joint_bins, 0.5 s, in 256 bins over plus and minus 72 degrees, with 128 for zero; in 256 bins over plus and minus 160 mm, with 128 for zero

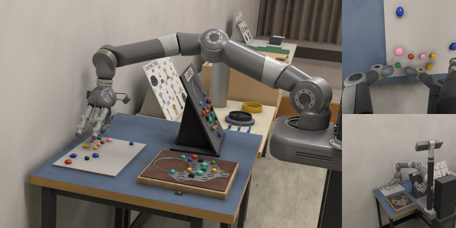R joints 17 68 48 52 -63 86 -96, 793 71 874, 0 14 -99, 1 99 14, 25, tips 0 -25 158, 30 124 157, 0 23 160, -30 125 157. Torso joints 722. Camera 74 1777 1525, 24 -93 -29, -96 -28 8

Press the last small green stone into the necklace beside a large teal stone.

127 130 127 127 128 126 129 26 128 132 128 128 128 128 128 124 128 128 128 128 128
